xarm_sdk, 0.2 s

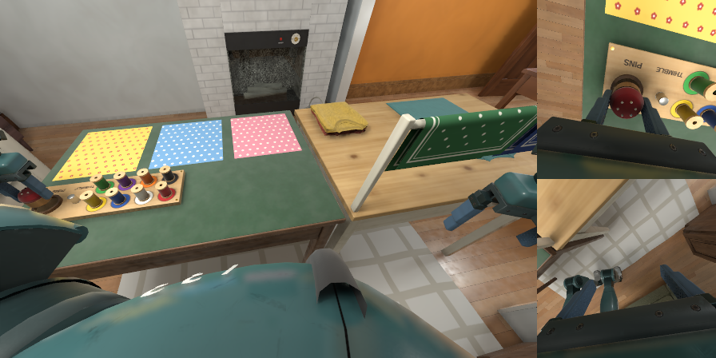R 369 -326 917, 0 0 -100, 0 -100 0, 110. L 240 686 843, 0 0 -100, 42 -91 0, 50. Base. Head 15 48. Camera 106 21 1242, 65 17 -74, 26 -97 0
right.set_servo_cartesian([369.0, -326.2, 916.7, -180.0, 0.0, 0.0])
right.set_gripper_position(850)
left.set_servo_cartesian([239.5, 686.4, 842.8, 179.9, 0.3, 24.8])
left.set_gripper_position(384)
base.move(0.0, 0.0, 0.0)
head.move(15.0, 48.0)

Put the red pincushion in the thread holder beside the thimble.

right.set_servo_cartesian([369.0, -326.4, 916.7, -180.0, 0.0, 0.0])
left.set_servo_cartesian([239.3, 687.4, 834.8, 180.0, 0.2, 24.8])
left.set_gripper_position(341)
